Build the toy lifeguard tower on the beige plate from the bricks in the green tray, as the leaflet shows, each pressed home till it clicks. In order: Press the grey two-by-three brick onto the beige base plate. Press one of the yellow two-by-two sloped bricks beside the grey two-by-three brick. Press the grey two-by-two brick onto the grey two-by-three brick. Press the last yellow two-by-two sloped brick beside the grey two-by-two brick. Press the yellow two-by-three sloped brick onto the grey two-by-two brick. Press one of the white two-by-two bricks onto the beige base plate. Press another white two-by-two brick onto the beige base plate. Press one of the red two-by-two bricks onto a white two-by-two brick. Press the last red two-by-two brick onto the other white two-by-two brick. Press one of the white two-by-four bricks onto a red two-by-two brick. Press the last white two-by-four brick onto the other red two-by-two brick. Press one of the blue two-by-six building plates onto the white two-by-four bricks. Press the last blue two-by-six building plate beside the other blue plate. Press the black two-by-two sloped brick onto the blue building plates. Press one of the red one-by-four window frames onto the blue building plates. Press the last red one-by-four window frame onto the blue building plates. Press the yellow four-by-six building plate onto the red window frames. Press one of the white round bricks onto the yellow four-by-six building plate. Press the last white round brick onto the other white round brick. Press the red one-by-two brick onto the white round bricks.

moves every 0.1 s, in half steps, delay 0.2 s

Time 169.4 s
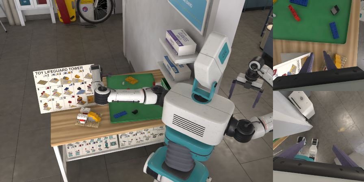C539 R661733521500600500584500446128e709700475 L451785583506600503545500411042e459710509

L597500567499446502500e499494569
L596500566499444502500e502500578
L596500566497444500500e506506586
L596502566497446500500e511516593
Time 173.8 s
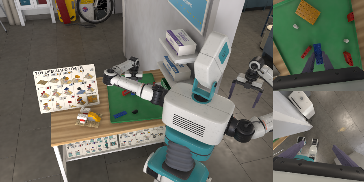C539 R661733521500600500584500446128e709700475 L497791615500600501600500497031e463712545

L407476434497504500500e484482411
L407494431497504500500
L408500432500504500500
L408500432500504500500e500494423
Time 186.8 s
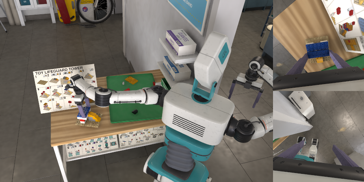C539 R661733521500600500584500446128e709700475 L422788552512599498515500599095e462707497

L500504500
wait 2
L500502497
L501504498
L500508500
L500516500
L503526500
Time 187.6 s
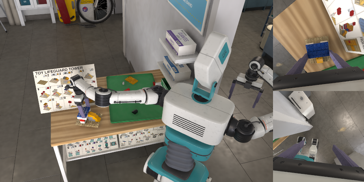C539 R661733521500600500584500446128e709700475 L422789552512599498514500599095e462707497

L503534500
L502532501
L500534500
L500532500
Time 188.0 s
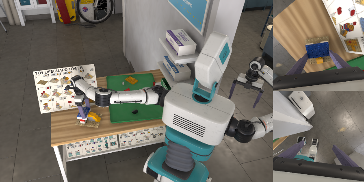C539 R662733521500600500584501446128e709700475 L422790552511599498514500599095e462708498

L500518500
L500504500
L500502500
hold
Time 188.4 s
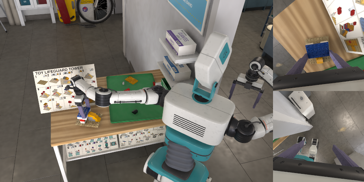C539 R661733521500600500584500446128e709700475 L422790552511599498514500599095e462707497

hold
hold
L500502500500500500514
L500502500500500500505
hold
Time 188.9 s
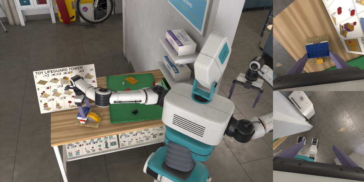C539 R661733521500600500584500446128e709700475 L422790552511599498514500599095e462707497

hold
hold
hold
hold
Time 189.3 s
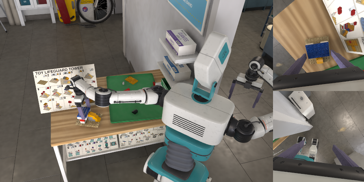C539 R661733521500600500584500446128e709700475 L422790552512599498514500599100e462707497

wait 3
L500490500
L500478500
L506472502500502500500
L516472509500504500500
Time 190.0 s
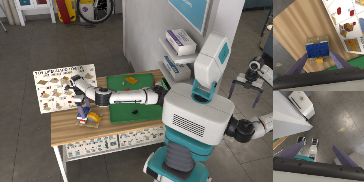C539 R661733521500600500584500446128e709700475 L422787552511599498514500599100e462706497

L538482523500508500500e505490494
L562494533500514503460e504492491
L585500543502518504460e505486494
L600500546500520503460e504486498
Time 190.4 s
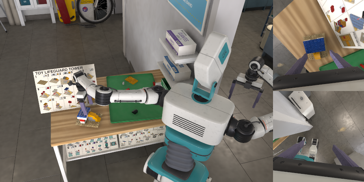C539 R661733521500600500584500446128e709700475 L430783557510599498521500598100e463703496

L607500544500522503500e503488500
L610500539502524504464e501488506
L613500531503524502500e500490510
L615502525502524501500e498494513
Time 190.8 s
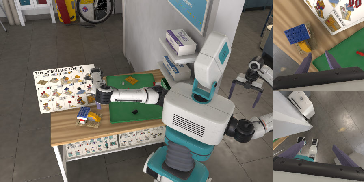C539 R661733521500600500584500446128e709700475 L453783566506600497537501593060e464700496

L616510521502522501500e495496521
L617520514503522502500e493500530
L617536509503522502500e489504539
L615546503502522501500e485510554
